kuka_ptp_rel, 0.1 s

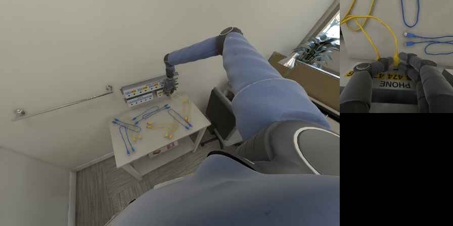R joints 92 39 -124 71 -57 10 34, 908 -433 137, 5 2 -100, -2 100 1, 10, tips 0 -18 176, 15 14 178, -15 14 177. Torso joints 880. Base. Head -27 51. Camera 127 -42 909, 56 -28 -78, -45 -89 0

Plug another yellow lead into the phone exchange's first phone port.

PTP_REL {A1 -0.12, A2 -0.32, A3 -0.02, A4 -0.95, A5 -0.01, A6 1.07, A7 -0.96}
GRIP(0.0)
